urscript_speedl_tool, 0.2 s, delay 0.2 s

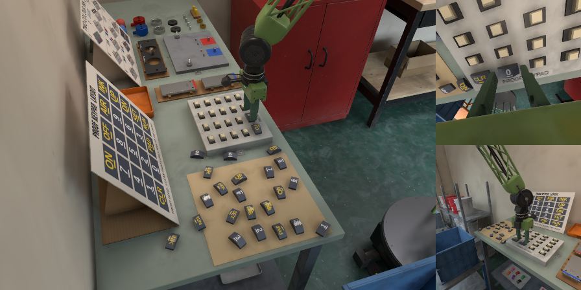R 101 712 860, 0 100 0, -28 0 96, 46. Base. Camera 1613, 0 70 71, 100 0 0

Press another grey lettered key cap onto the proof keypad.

speedl(in_tool([0.026, -0.156, -0.016, 0.00, 0.01, -0.04]), a=5)
rq_move(143)
set_base([0.000, 0.000, 0.00])
